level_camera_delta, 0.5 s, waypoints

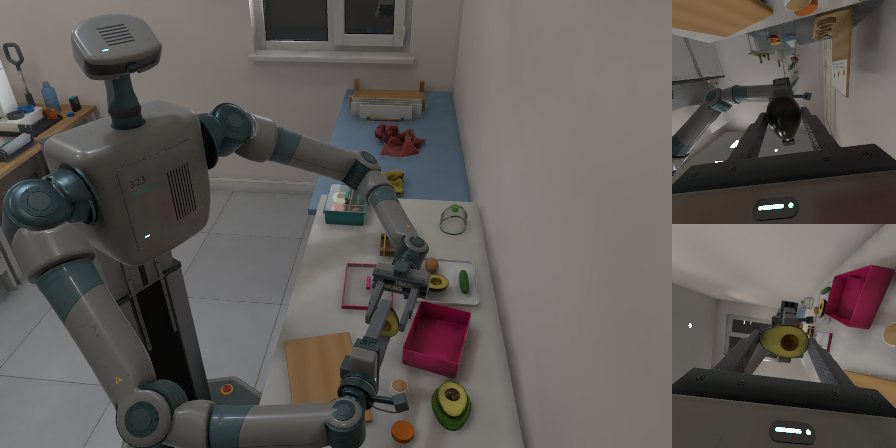R 90 780 786, 34 0 94, 0 100 0, 88. L 94 786 801, -33 -1 -94, 94 0 -33, 63. Base. Camera 989, -1 56 83, 100 2 0

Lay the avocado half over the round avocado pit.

R500499498501500500522 L502501500500500501497 B500500500
